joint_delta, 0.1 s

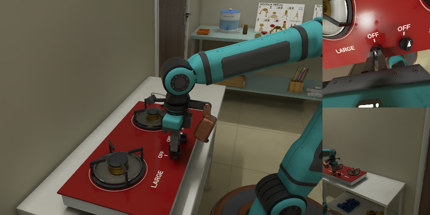R joints -15 -19 124 0 76 -156, 439 98 120, 0 0 -100, -16 -99 0, 11. Camera 381 733 593, 14 -87 -47, -99 -16 0

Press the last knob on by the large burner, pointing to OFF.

R500501504500496500490
